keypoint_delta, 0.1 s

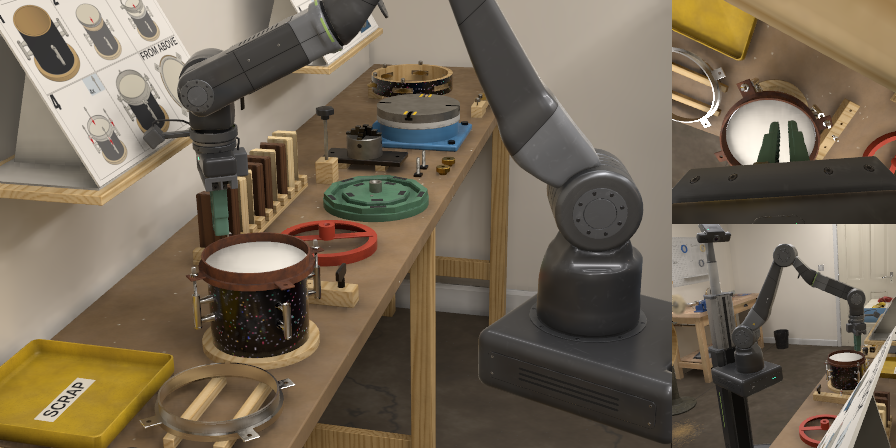R -191 589 1562, 0 100 1, -22 -1 97, 10. Base. Camera 1618, -1 36 93, 100 3 0

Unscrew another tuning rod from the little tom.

R477497460501500499496500498 B500500500
